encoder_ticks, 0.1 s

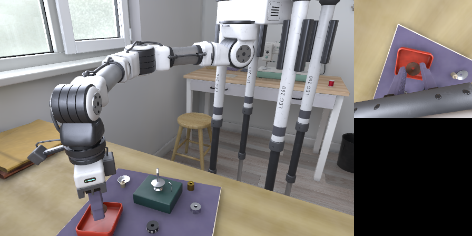R joints 23 90 -94 69 92 -86 -114, 857 127 54, -1 1 -100, -35 -94 0, 31. Torso joints 584. Camera 973 508 399, -61 -70 -38, -75 66 0
2309,3068,980,2832,3095,1064,755,31,584

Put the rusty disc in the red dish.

2309,3065,979,2831,3092,1066,754,28,584
